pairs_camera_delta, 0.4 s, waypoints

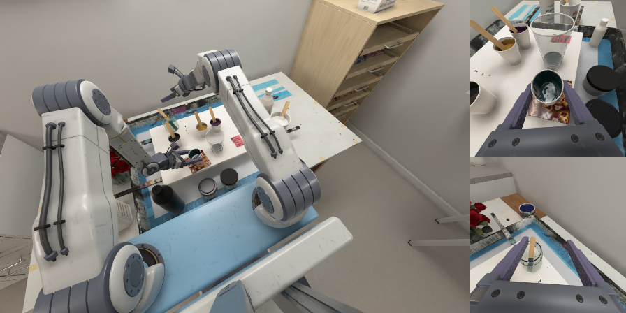R -341 -316 801, -80 6 60, 32 -81 50, 80. L -197 -4 781, 53 -15 84, 73 58 -36, 58. Camera 814, 0 -53 -85

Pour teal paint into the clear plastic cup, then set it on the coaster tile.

R: position x=+0 y=+0 z=+0 | L: position x=+0 y=+0 z=+0 rotation rx=-0.1 ry=+0.0 rz=+0.0 grip=+22
